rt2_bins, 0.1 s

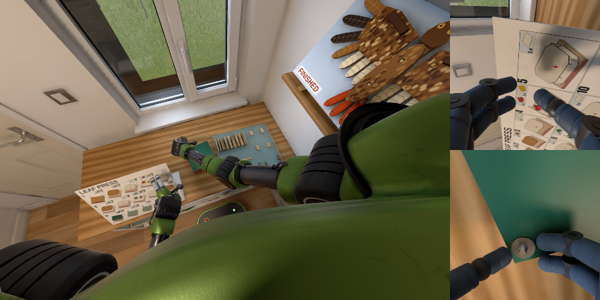R 577 79 853, 5 0 -100, -99 13 -5, 23, tips 0 -21 129, 12 19 130, -12 19 131. L 365 229 1050, 87 33 -37, -39 0 -92, 18, tips 0 18 146, 12 -17 146, -12 -17 147. Base. Head -20 64. Camera 90 -19 1771, 40 -15 -90, -34 -94 0

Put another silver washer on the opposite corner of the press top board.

0 128 128 134 128 128 128 209 128 128 128 128 128 128 128 128 128 128 128 128 128 128 128 219 128 128 128 128 128 128 128 128 128 128 128 128 128 128
